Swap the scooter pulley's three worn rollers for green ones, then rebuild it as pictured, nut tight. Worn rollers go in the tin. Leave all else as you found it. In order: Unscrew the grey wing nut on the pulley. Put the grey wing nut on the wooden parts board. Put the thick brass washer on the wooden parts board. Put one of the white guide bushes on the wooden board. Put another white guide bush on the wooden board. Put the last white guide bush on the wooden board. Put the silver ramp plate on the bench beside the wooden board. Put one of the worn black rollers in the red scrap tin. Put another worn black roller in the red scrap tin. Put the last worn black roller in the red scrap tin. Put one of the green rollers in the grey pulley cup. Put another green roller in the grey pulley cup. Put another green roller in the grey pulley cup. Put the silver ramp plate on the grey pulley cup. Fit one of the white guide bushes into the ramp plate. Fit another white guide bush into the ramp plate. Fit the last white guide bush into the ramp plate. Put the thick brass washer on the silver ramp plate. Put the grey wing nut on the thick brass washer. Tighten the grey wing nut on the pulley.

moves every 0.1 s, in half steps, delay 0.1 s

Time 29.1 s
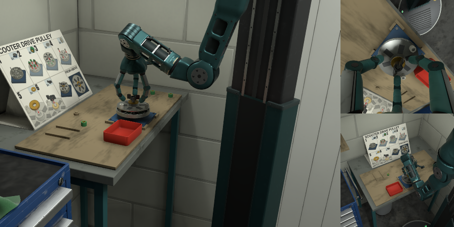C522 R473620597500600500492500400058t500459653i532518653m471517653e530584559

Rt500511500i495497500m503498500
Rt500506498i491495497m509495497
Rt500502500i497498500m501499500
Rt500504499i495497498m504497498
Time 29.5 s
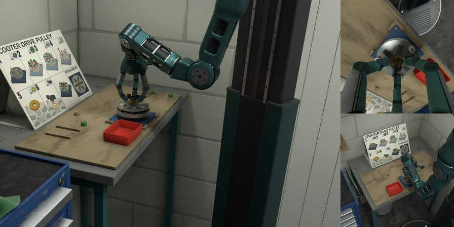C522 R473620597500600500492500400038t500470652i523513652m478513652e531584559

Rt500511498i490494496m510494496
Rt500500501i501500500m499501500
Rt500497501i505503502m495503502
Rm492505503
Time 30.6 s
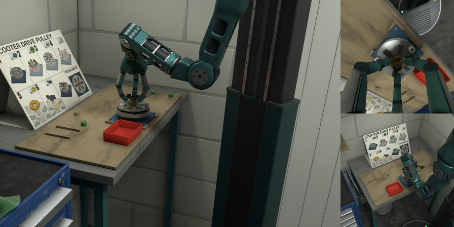C522 R473620597500600500492500400040t500472652i524514653m475514653e530584559

Rt500512500i490494500m510494500
Rt500506498i492495497m508495497
Rt500501500i498499500m502499500
Rt500502499i498499499m502499499
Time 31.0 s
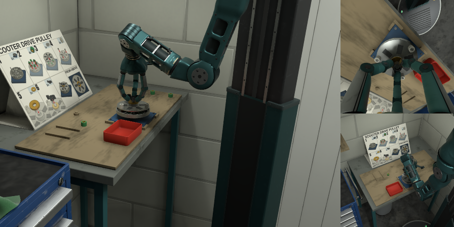C522 R473620596500600500491500400021t500481652i516509652m484509652e530584559

Rt500511496i489493495m511494495
Rt500520491i477487486m523487486
Rt500524487i471483479m528484480
Rt500522488i474485482m525486483
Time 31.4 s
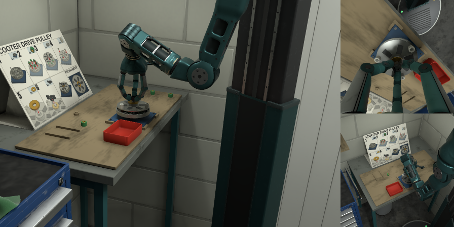C522 R473620596500600500491500400016t500483652i514508651m487508651e530584559

Rt500520489i476486483m522487485
R502500500t500516492i480488487m518490489
Rt500512494i485491491m512493493
Rt500511495i486491492m511494494
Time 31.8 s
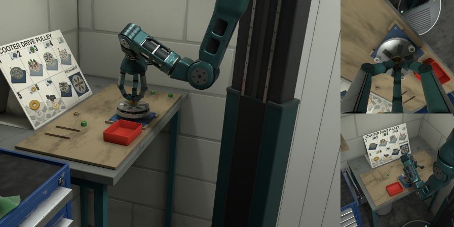C522 R473620596500600500491500400015t500483652i514508651m488507651e530584559

Ri486492492
R500494500
R500486500t500511495i487492493
R500476500i487492493m511494494
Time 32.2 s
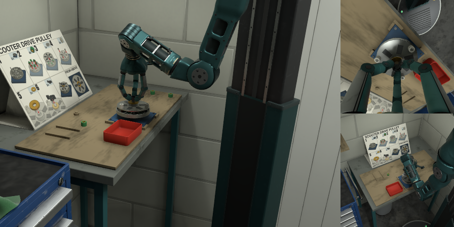C522 R473620596500600500491500400016t500483652i514508652m487507651e530584559

R497472503
R476476513
R449490522
R421520536
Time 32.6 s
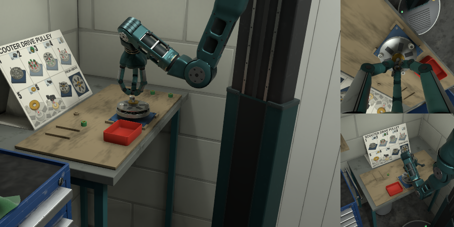C522 R471614597500600500491500400016t500483652i514508652m487507651e527583560

R404550546
R404566546t500512494i486491491m512493493
R413570542t500514493i483489490m515492492
R432568532t500515492i482488489m516491491
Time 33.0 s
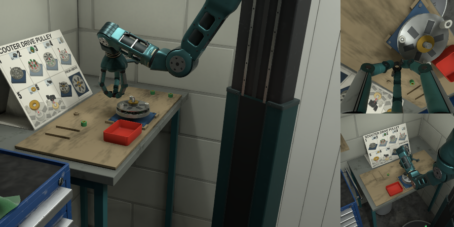C522 R452623606501600500491500400016t500483652i514508652m487507651e511576566

R451560521i482488489
R475548510i482488489
R493536504i482488489
R500522500i482488488
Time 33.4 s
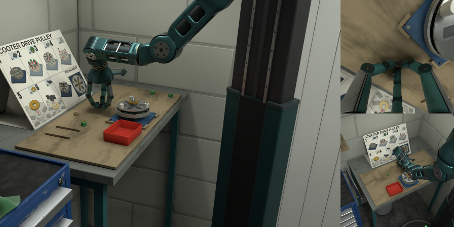C522 R441636611501600500491500400015t500483652i514508652m488507651e500567571

R500508500t500514493i483489490m514492492
Rt500510495i488491493m510495495
Rt500511495i487490492m511494494
Rt500510496i488492494m509495495
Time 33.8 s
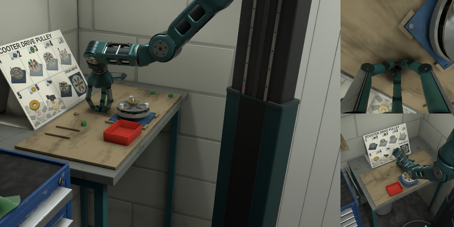C522 R441639611500600500491500400015t500483652i514508652m487507651e500567571

Rt500504498i495496498m504498498
Rt500500499i501500500m500500499
Rt500499500m499500500
Rt500499500i502501500m499501500
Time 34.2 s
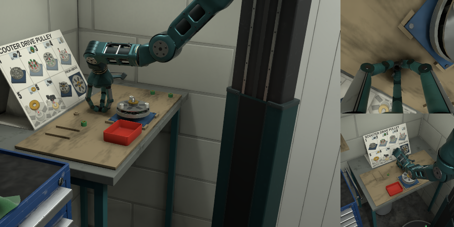C522 R441639611500600500491500400017t500481652i515508652m486508651e500567571

Rt500498500i502501500m498501500
Rt500495500i505503500m496502500
Rt500490500i509505500m491505500
Rt500489501i510506501m492505501
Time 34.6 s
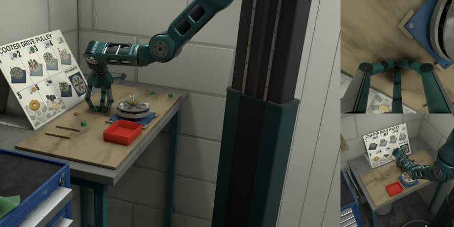C522 R441639611500600500491500400022t500480651i517510651m484509651e500567571

Rt500490501i509505501m493504501
Ri507504501m495503501
Rt500497501i503502501m498501501
Rt500506499i493496498m506496498
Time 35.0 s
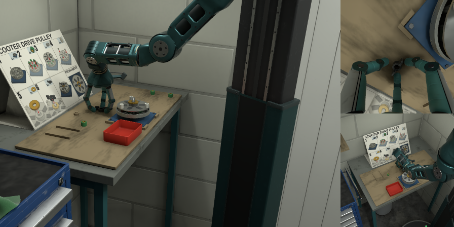C522 R441639611500600500491500400041t500469652i525515652m477513652e500567571

Rt500514496i483490494m516491494
Rt500522492i475485488m524486487
Rt500498502i504503503m494504503
Ri511506505m486508505
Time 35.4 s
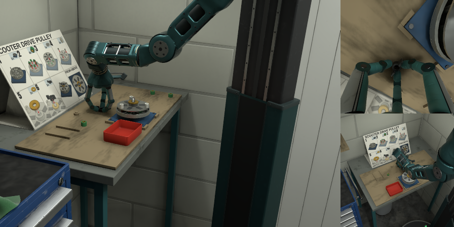C522 R441639611500600500491500400017t500480649i514508648m488507648e500567571

Rt500490504i513507505m485509505
R500494498t500492502i508504502m492505502
R500476498t500494502
R507452496t500495500i504502500m497502500
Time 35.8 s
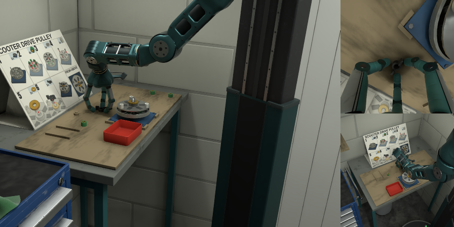C522 R441638611500600500491500400041t500471653i525514653m474515653e500567571

R530434487i503502500m497502500
R558428474t500498499
R584428461
R598432455
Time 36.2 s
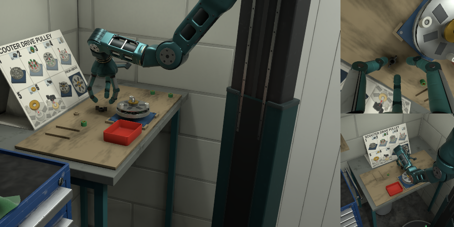C522 R447626608500600501491500400050t500466653i529517653m471517653e508573568

R603444452
R594464456
R566494467
R538514481
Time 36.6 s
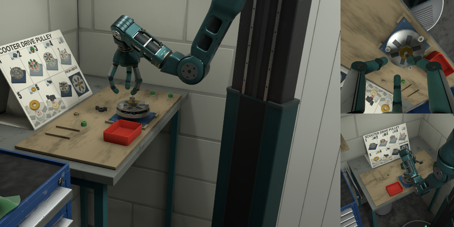C522 R468614599499600501491501400051t500466653i529517653m471517653e524582561

R516512494
hold
hold
hold
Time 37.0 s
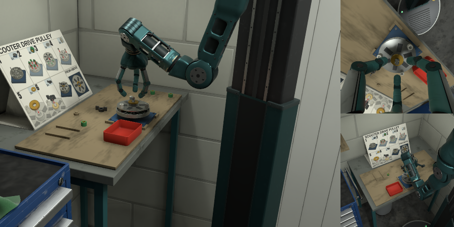C522 R473615596500600500491500400051t500466653i529517653m471517653e529583559

hold
hold
hold
R500516500
